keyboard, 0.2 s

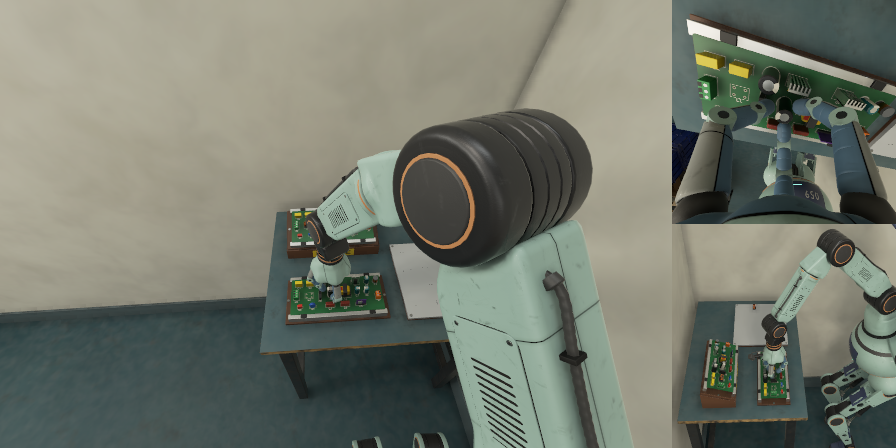R -13 637 364, 0 100 1, 98 1 -18, 25, tips 0 -21 146, 18 10 146, -18 11 146. Base. Camera 685, 0 73 69, 100 0 0

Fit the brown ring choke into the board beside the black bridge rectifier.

> d1 r9 w1
